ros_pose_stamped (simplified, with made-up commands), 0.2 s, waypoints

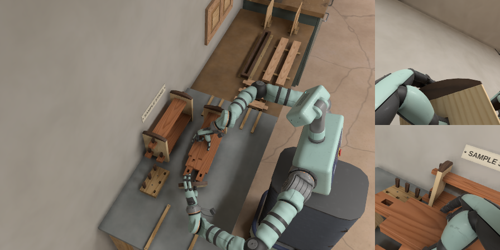R 572 157 978, -1 48 -88, 100 4 0, 45, tips 12 0 105, 12 78 106, 5 38 53. L 532 347 997, 38 -92 -2, -40 -15 -90, 47, tips 13 -10 104, 18 -70 105, 3 -69 105. Base. Camera 209 999 2363, 27 -54 -80, -91 -42 -3
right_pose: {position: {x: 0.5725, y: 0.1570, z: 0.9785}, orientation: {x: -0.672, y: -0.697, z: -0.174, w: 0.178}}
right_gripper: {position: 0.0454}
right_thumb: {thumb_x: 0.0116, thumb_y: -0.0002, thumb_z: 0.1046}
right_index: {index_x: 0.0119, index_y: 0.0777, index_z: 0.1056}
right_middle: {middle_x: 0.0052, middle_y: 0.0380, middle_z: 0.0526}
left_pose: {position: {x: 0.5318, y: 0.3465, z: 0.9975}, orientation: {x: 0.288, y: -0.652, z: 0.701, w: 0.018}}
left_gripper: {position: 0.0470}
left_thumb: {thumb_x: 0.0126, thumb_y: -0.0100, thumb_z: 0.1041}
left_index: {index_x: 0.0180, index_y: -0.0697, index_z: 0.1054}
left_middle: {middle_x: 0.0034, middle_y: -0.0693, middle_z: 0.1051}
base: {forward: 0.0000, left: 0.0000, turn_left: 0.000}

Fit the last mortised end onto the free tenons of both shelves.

right_pose: {position: {x: 0.5722, y: 0.1565, z: 0.9798}, orientation: {x: -0.672, y: -0.697, z: -0.174, w: 0.178}}
right_gripper: {position: 0.0299}
right_thumb: {thumb_x: 0.0163, thumb_y: 0.0388, thumb_z: 0.0996}
right_index: {index_x: 0.0153, index_y: 0.0401, index_z: 0.0998}
right_middle: {middle_x: 0.0052, middle_y: 0.0375, middle_z: 0.0532}
left_pose: {position: {x: 0.5285, y: 0.3454, z: 0.9930}, orientation: {x: 0.358, y: -0.630, z: 0.688, w: 0.024}}
left_gripper: {position: 0.0462}
left_thumb: {thumb_x: 0.0136, thumb_y: -0.0110, thumb_z: 0.1051}
left_index: {index_x: 0.0180, index_y: -0.0695, index_z: 0.1054}
left_middle: {middle_x: 0.0034, middle_y: -0.0692, middle_z: 0.1051}
